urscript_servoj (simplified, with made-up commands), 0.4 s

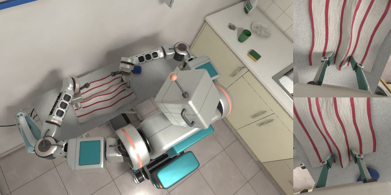R joints 93 2 -99 84 -117 97 -38, 503 50 899, 0 0 -100, 100 -2 0, 64. L joints 77 64 -78 108 -132 111 -85, 503 392 899, 0 0 -100, -100 5 0, 63. Torso joints 288. Camera -42 426 2141, 28 -34 -90, -50 -85 17
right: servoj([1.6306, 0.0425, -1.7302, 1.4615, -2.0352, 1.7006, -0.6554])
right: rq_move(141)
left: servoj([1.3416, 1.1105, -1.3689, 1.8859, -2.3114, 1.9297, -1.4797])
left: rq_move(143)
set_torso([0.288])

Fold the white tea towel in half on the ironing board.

right: servoj([1.6280, 0.0415, -1.7330, 1.4552, -2.0317, 1.7015, -0.6613])
right: rq_move(176)
left: servoj([1.3376, 1.1115, -1.3699, 1.8855, -2.3116, 1.9246, -1.4780])
left: rq_move(178)
